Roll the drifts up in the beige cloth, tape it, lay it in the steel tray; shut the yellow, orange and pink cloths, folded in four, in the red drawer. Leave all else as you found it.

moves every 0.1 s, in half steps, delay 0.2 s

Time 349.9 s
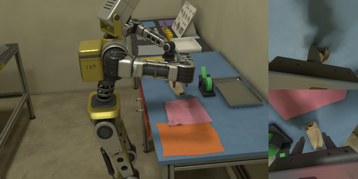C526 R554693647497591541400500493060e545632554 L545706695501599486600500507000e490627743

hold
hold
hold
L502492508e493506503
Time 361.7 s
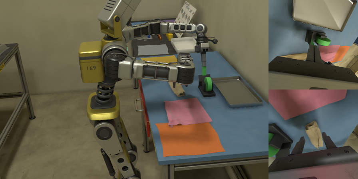C526 R554693647497591541400500493060e545633554 L592673669503591459506459409002e523625718

L499488498
L499490498504500500500e501488497
L500494500504500500500e501488497
L500496500e501488497
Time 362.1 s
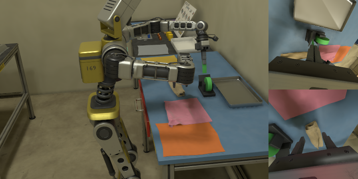C526 R554693647497591541400500493060e545633554 L592670669503593463507463407002e524622717

L500498500e503494496
Le500500500
hold
L500500500
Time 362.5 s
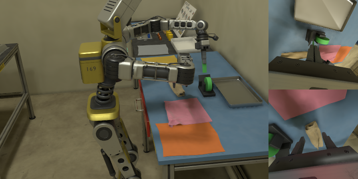C526 R554693647497591541400500493060e545634554 L592669669502593464507464407002e524621717

hold
hold
L493500503499492498500
L485500505497482495500
